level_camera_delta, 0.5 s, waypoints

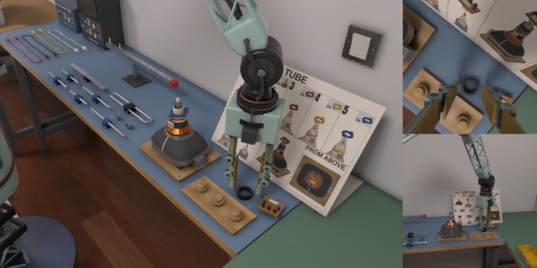R 124 658 683, -1 100 1, 95 1 -31, 56. Base. Camera 710, 1 60 80, 100 -1 0

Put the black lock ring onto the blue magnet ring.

R499524502499500499500
